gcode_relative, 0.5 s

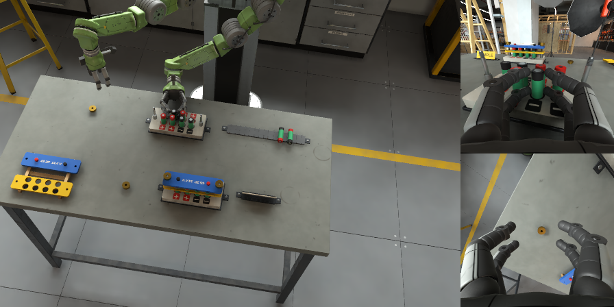R 487 -470 155, 0 0 -100, 79 61 0, 68, tips 18 -42 146, 18 42 147, -18 42 147, -18 -42 147. L 526 -162 56, 98 21 0, 21 -98 -1, 21, tips 18 19 146, 18 -18 147, -18 -18 146, -18 19 146. Base. Camera 1629 131 1548, -54 -2 -84, -14 99 6

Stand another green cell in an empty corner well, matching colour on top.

T1 G91 G1 X0.0 Y0.0 Z0.0 A0.0 B0.0 C0.0 S67.8
T2 G91 G1 X-12.1 Y-2.4 Z26.0 A0.0 B0.0 C0.0 S22.0
T2 M100 (middle) 0.0 -1.4 0.1
